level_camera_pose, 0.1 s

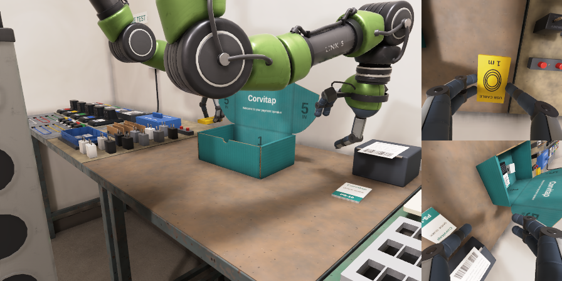R 272 157 676, -22 71 67, -23 -71 67, 69, tips 0 -44 146, 12 43 147, -12 43 146. L -2 217 1151, 0 100 0, -64 0 77, 45, tips 0 31 145, 12 -31 146, -12 -31 146. Base. Camera 299, -1 26 97, 100 3 0
R568539419478571567477429567069t500500500i500500500m500500500 L500554538500600500436500577045t500500500i500500500m500500500 B500500500

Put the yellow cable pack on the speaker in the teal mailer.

R568539419478571567477429567070 L500553538500600500436500577030t500491498i500508499m500508499
